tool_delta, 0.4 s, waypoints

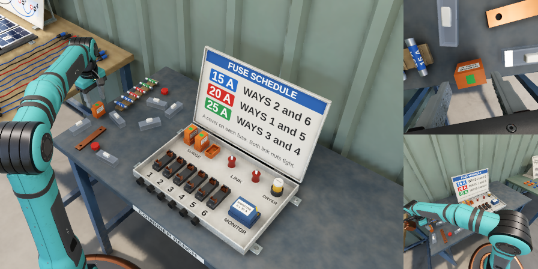R -418 964 1177, 0 100 0, -59 0 -81, 56. Camera 1032, -1 70 71, 100 1 0

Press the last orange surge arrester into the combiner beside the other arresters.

R501500535
